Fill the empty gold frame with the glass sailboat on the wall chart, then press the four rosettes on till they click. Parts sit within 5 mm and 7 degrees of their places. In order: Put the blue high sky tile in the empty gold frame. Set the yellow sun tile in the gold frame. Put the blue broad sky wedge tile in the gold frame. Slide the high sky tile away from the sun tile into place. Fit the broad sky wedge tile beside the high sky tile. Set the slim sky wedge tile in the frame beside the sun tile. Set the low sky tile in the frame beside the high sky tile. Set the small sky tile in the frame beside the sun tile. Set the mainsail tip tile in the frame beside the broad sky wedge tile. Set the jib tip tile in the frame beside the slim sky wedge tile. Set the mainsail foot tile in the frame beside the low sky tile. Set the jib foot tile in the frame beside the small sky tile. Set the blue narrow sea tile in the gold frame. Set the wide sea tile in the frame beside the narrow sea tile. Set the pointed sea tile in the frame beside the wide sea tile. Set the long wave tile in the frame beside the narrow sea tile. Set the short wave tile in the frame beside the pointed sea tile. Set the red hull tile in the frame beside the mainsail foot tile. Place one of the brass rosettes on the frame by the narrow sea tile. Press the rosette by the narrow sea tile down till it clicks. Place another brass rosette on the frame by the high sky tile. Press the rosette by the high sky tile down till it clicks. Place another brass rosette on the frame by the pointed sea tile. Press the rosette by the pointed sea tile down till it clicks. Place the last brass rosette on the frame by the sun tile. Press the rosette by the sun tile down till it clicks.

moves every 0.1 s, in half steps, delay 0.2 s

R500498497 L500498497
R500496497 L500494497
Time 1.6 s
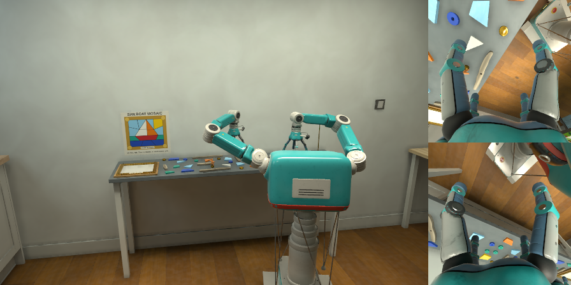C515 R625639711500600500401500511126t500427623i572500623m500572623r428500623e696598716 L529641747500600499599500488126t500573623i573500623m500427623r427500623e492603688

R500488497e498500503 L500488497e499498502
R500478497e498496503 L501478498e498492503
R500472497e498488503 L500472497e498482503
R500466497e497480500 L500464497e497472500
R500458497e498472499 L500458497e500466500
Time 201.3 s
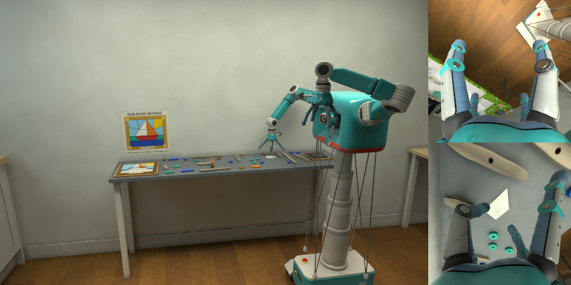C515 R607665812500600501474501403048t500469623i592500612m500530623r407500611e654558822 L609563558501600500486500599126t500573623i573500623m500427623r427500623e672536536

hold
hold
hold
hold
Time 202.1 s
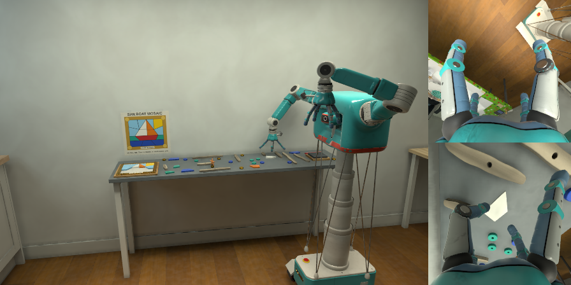C515 R607665812500600501475501403048t500469623i592500612m500530623r407500611e654558822 L610563558501600500486500599126t500573623i573500623m500427623r427500623e673536536

hold
R488508499500502500500
R477524498500504500500
R481542499
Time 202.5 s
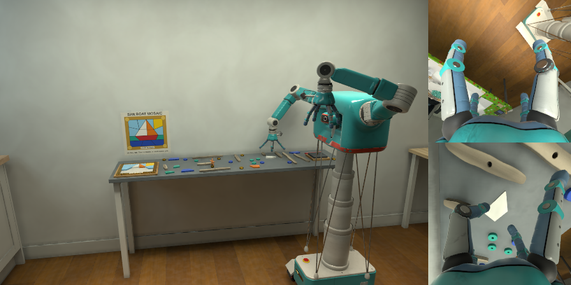C515 R607665812501600501474501403048t500469623i592500612m500530623r407500611e654559822 L610563558501600500486500599126t500573623i573500623m500427623r427500623e672536536

R493554500
R502548501
R503532500
R502514501
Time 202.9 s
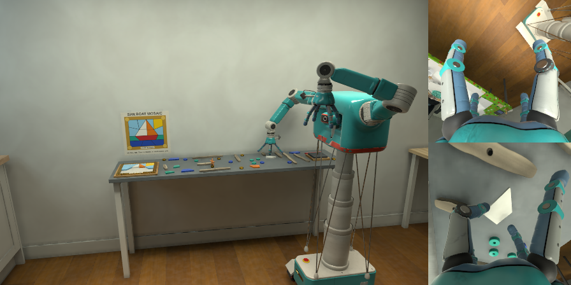C515 R604675811501600501473501404048t500469623i592500612m500530623r407500611e651569821 L609563558501600500486500599126t500573623i573500623m500427623r427500623e672536536

hold
hold
hold
hold
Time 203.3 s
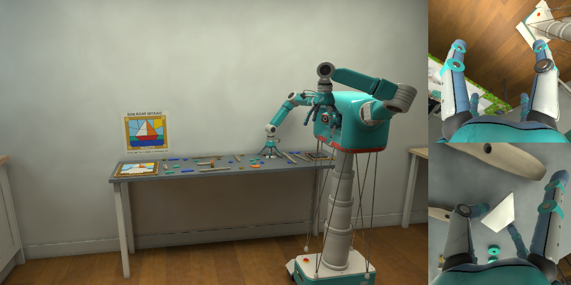C515 R604678812501600501473501404048t500469623i592500612m500530623r407500611e650571821 L609563558501600500486500599126t500573623i573500623m500427623r427500623e672536536

Rt500506500m500496501
hold
Rt500506500m500495500
Rt500506500m500494500
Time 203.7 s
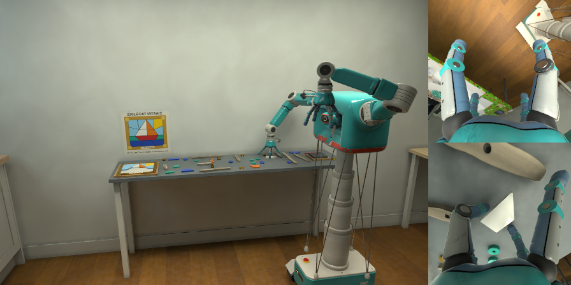C515 R604678812501600501473501404046t500470623i592500612m500530623r407500611e650570821 L610563558501600500486500599126t500573623i573500623m500427623r427500623e672536536

Rt500506500m500494500
Rt500504500m500499500
Rt500504498i503500497m500492497r498500498
Rt500506497i502500499m500490496r500500499
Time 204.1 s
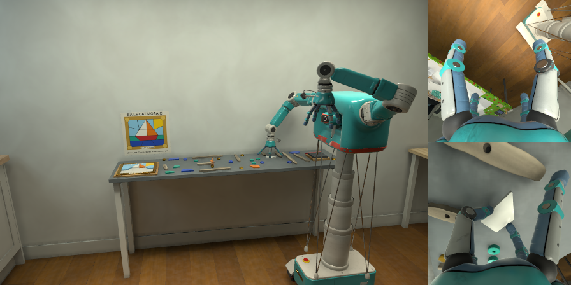C515 R604678812501600501473501404035t500478624i592500612m500526624r407500611e650570821 L610563558501600500486500599126t500573623i573500623m500427623r427500623e672536536

Rt500507497i501500500m500488496r501500501
Rt500506498i499500500m500490497r501500501
Rt500507497i497500502m500489496r501500501
Rt500508497i497500502m500488495r502500501
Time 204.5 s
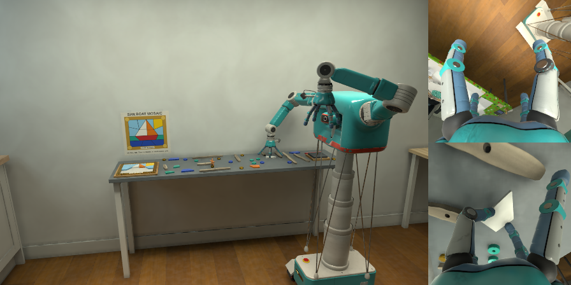C515 R604678812500600501473501404029t500480623i593500611m500522623r409500613e650570821 L610563558501600500486500599126t500573623i573500623m500427623r427500623e672536536

Rt500509496i499500501m500487494r503500502
Ri500500499m500485494r503500502
Rt500510495i500500499m500484493r506500504
Rt500511495i499500501m500483493
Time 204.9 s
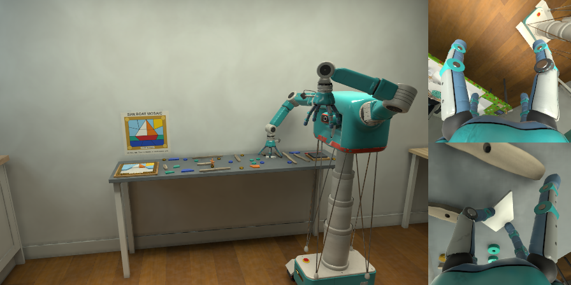C515 R604678812500600501473501404028t500480623i586500617m500522623r411500614e650570821 L610563558501600500486500599126t500573623i573500623m500427623r427500623e672536536

Ri494500503r506500504
hold
Ri498500501r504500502
hold
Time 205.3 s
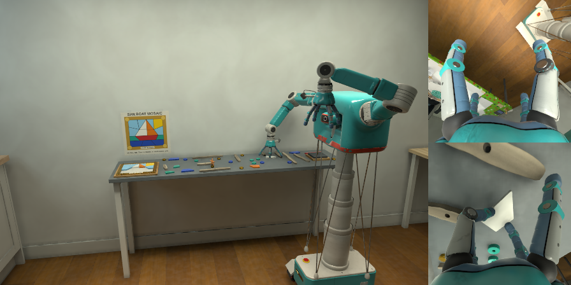C515 R604678812500600501473501404028t500480623i585500618m500522623r417500619e650570821 L610563558501600500486500599126t500573623i573500623m500427623r427500623e672536536

hold
Rr502500501
hold
Rr503500501
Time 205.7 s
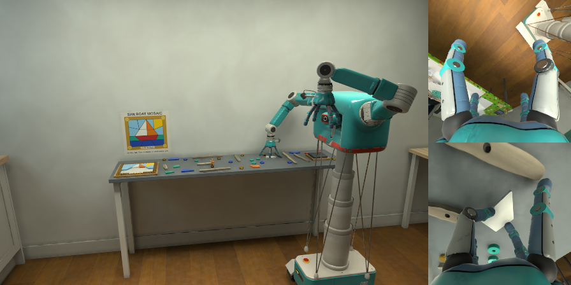C515 R604678812500600501473501404028t500480623i580500621m500522623r420500620e650570821 L610563558501600500486500599126t500573623i573500623m500427623r427500623e672536536

hold
R502498501
R502494501
R500490500
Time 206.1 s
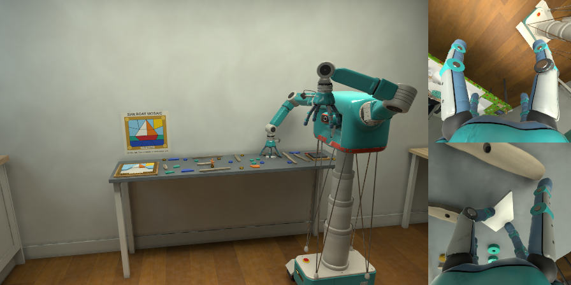C515 R604678812500600501473501404028t500480623i580500621m500522623r424500621e651570821 L610563558501600500486500599126t500573623i573500623m500427623r427500623e672536536

R500486500m500483492r501500501
R497466500500508500500
R491436499500520500500
R480432498502540501500
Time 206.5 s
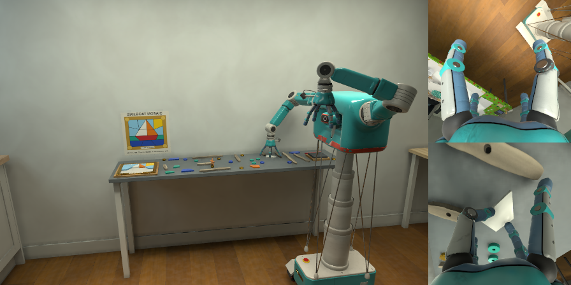C515 R604676812501600501472501404028t500480623i580500621m500522623r424500622e651568822 L609563558501600500486500599126t500573623i573500623m500427623r427500623e672536536

R468458497502564501500
R460484498500582500500
R455496497500594500500
R452498498502598501500
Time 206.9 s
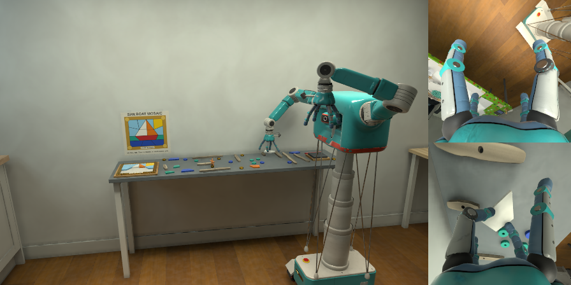C515 R599665811500600501440501420028t500480623i580500620m500522623r425500622e650564821 L610563558501600500486500599126t500573623i573500623m500427623r427500623e672536536

R454498496502598501500
R455496497502598501500
R454498496502600501500e472520487
R454498496503598502500e470522486
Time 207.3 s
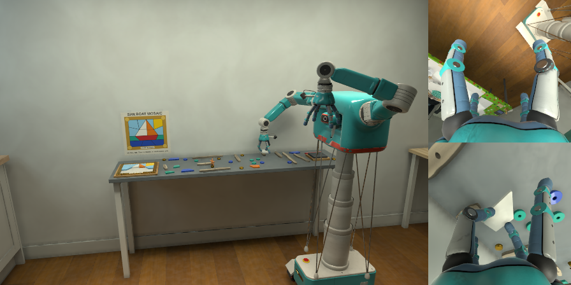C515 R589665810501600501402501480028t500480623i580500620m500522623r425500622e645570820 L610563558501600500486500599126t500573623i573500623m500427623r427500623e673536536

R454498496503598502500e467520484
R455498497500600503500
R455496497500598503500
R456498496502594501500
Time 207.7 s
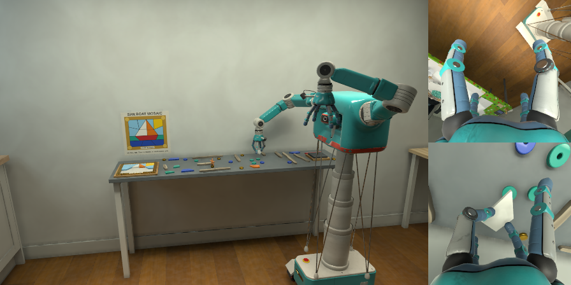C515 R580666810501600501410500543028t500480623i580500620m500522623r425500622e640573817 L609563558501600500486500599126t500573623i573500623m500427623r427500623e672536536

R456498496502592501500
R465498497502576501500
R477496498502554501500
R487496501500530503500
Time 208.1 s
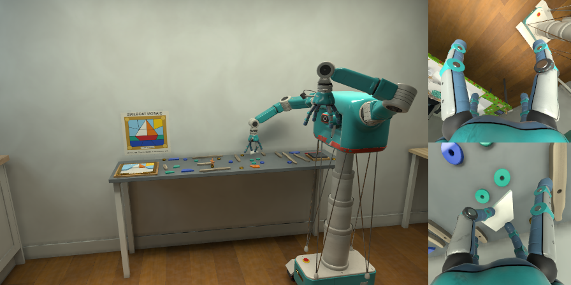C515 R569666809501600501466500594028t500480623i580500620m500522623r425500622e632579812 L609563558501600500486500599126t500573623i573500623m500427623r427500623e673536536

R496496499500512503500
hold
R502498501500500500500
R502498501
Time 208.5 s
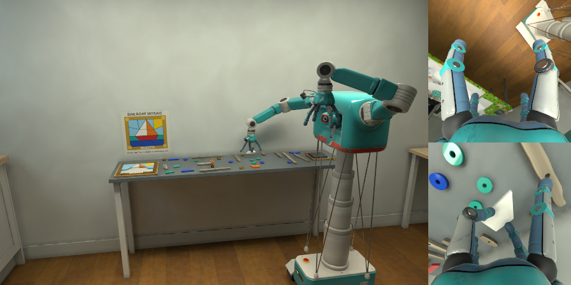C515 R566666809500600501485499599028t500480623i580500620m500522623r425500622e631580811 L609563558501600500486500599126t500573623i573500623m500427623r427500623e673536536

hold
hold
hold
B502500500
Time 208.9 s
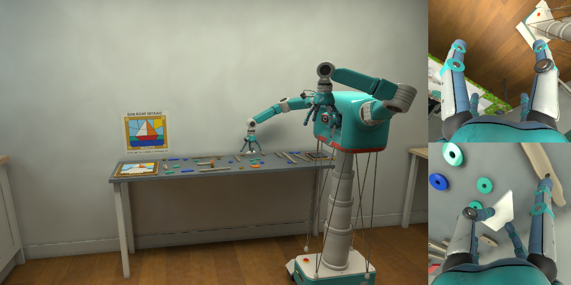C515 R566666809500600501485499599028t500480623i580500620m500522623r425500622e631580811 L609563558501600500486500599126t500573623i573500623m500427623r427500623e672536536

B507500500
B512500500
B518500500
B523500500
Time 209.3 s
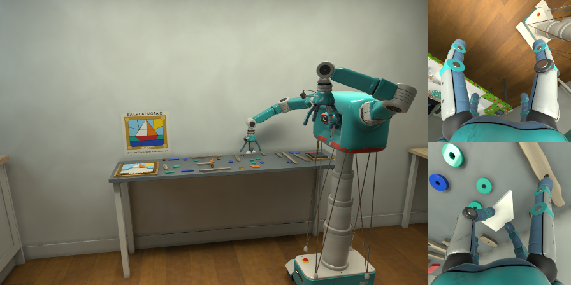C515 R565665809500600501485499599028t500480623i580500620m500522623r425500622e628580811 L608563558501600500486500599126t500573623i573500623m500427623r427500623e670536535

B528500500
B533500500
B538500500
B543500500
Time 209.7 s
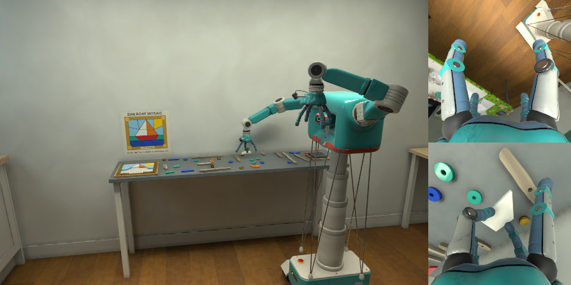C515 R554665807500600501485499599028t500480623i581500620m500522623r425500622e617580809 L597563556501600500486500599126t500573623i573500623m500427623r427500623e658536534

B547500499
B551500499
B556500499
B559500499
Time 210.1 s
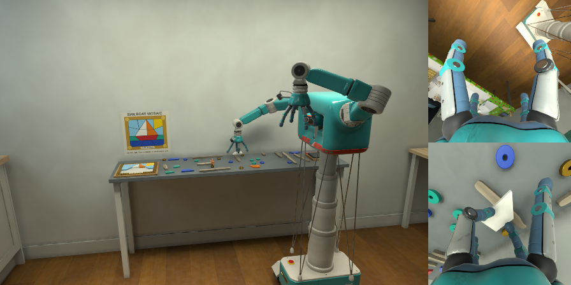C515 R538666805500600501485499599028t500480623i581500620m500522623r425500622e603580807 L581563554501600500486500599126t500573623i573500623m500427623r427500623e644536532

B562500499
B565500499
B568500499
B569500499
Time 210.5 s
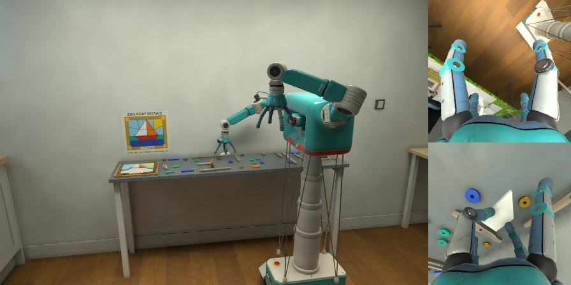C515 R513666801500600501485499599028t500480623i581500620m500522623r425500622e578580804 L556563550501600500486500599126t500573623i573500623m500427623r427500623e619536528

B572500499
B573500499
B574499499
B576499498
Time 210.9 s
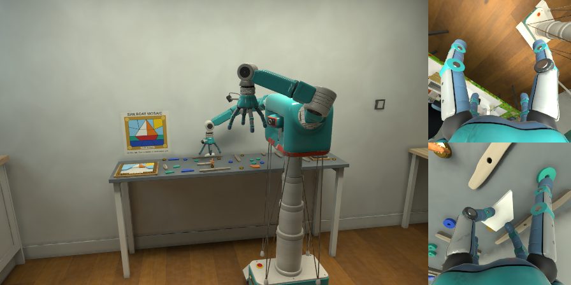C515 R479666797500600501485499599028t500480623i581500620m500522623r425500622e540580798 L523563546501600500486500599126t500573623i573500623m500427623r427500623e582536523

B576499500
B576499501
B575499501
B574499501
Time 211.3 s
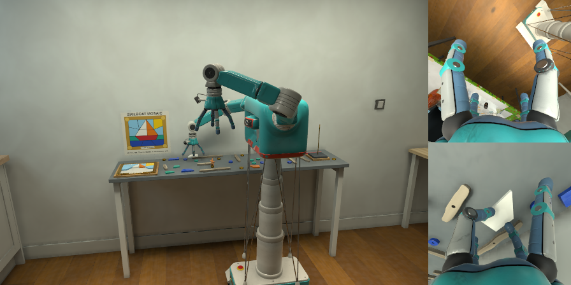C515 R452666793500600501486499599028t500480623i581500620m500522623r425500622e517580795 L494563542501600500487500599126t500573623i573500623m500427623r427500623e557536520

B573500501
B571500502
B569500501
B567500501
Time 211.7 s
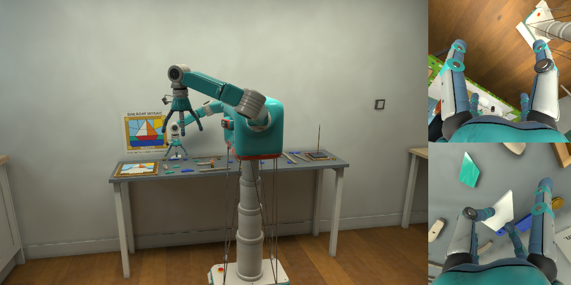C515 R420666789500600501486499599028t500480623i581500620m500522623r425500622e485580791 L462563538501600500487500599126t500573623i573500623m500427623r427500623e525536515

B565500501
B561500501
B557500501
B555500501
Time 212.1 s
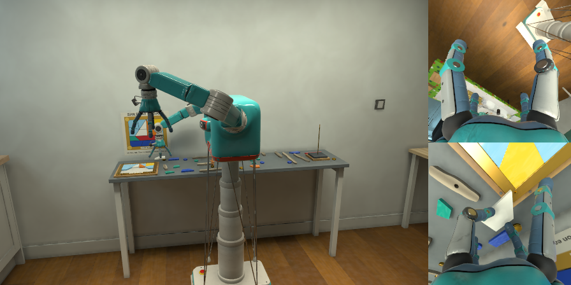C515 R391666785500600501486499599028t500480623i581500620m500522623r425500622e456580787 L433563534501600500487500599126t500573623i573500623m500427623r427500623e496536512

B550500501
B546500501
B541500501
B537500501
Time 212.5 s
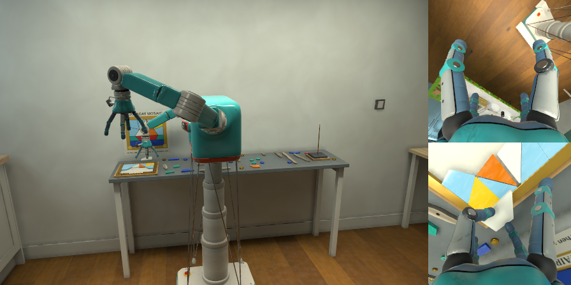C515 R366666782500600501486499599028t500480623i581500620m500522623r425500622e429580784 L407564531501600500487500599126t500573623i573500623m500427623r427500623e468536508

B533500501
B527500501
B521500500
B516500500
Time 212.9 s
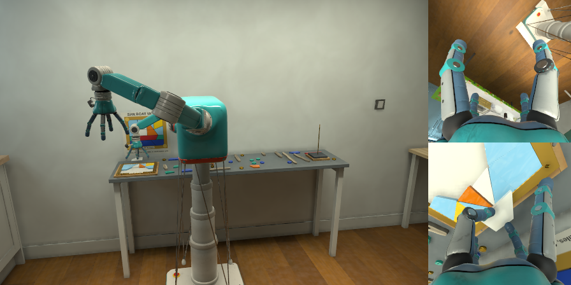C515 R352666780500600501486499599028t500480623i581500620m500522623r425500622e417580782 L393563529501600500487500599126t500573623i573500623m500427623r427500623e457536506

B511500500
B506500500
hold
hold
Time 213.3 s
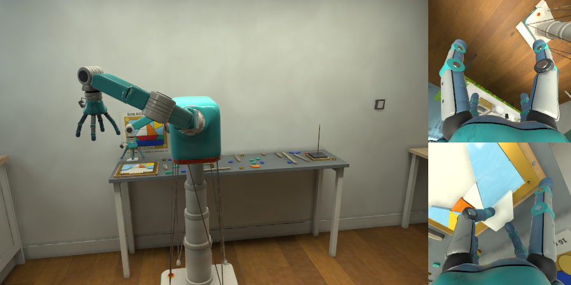C515 R344666779500600501486499599028t500480623i581500620m500522623r425500622e409580781 L386563528501600500487500599126t500573623i573500623m500427623r427500623e449536505

R504496498
R507496480
R511498457
R521498422500502500500
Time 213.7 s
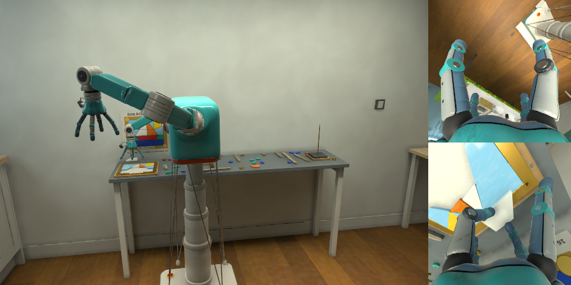C515 R344666778500600501486499599028t500480623i581500620m500522623r425500622e409580781 L386563528501600500487500599126t500573623i573500623m500427623r427500623e449536505

R528498399
R524498411
R517498438
R509498470
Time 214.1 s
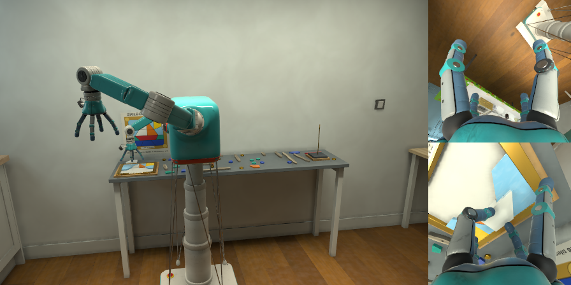C515 R348666764500600501487499599028t500480623i581500620m500522623r425500622e410579782 L386563528501600500487500599126t500573623i573500623m500427623r427500623e449536505

hold
hold
hold
hold
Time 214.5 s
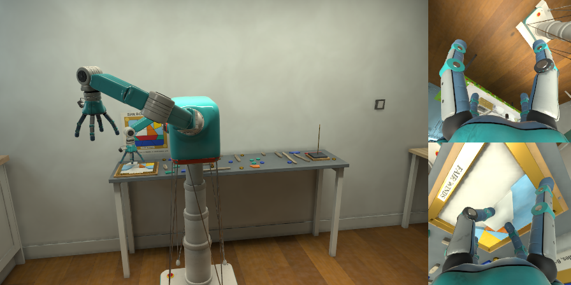C515 R350666756500600501487499599028t500480623i581500620m500522623r425500622e409580781 L386563528501600500487500599126t500573623i573500623m500427623r427500623e449536505

R503508502500502500500
R505520503
R505526503500502500500
R502522504
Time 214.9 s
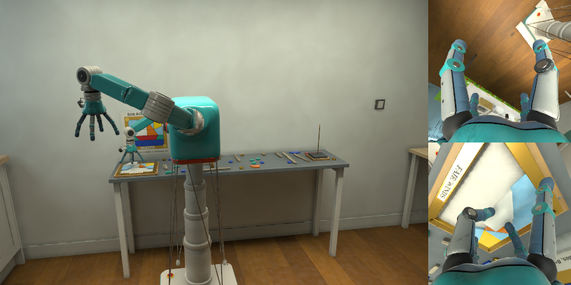C515 R350667756500600501487499599028t500480623i582500620m500522623r425500622e409581781 L386563528501600500487500599126t500573623i573500623m500427623r427500623e449536505

R502512501
hold
hold
R502498501
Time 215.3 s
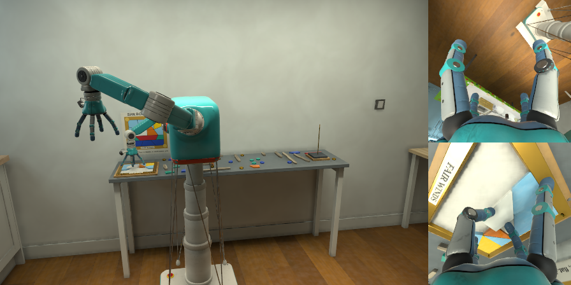C515 R351672756500600501488499599028t500480623i582500620m500522623r425500622e409583780 L386563528501600500487500599126t500573623i573500623m500427623r427500623e449536505

hold
hold
hold
hold
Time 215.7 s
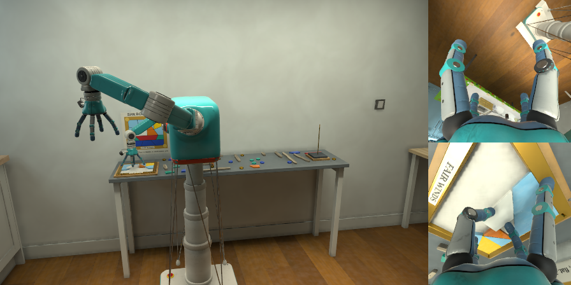C515 R351672756500600501488499599028t500480623i582500620m500522623r425500622e409583780 L386563528501600500487500599126t500573623i573500623m500427623r427500623e449536505

R500500500
R500502500
R502506501
R502508501
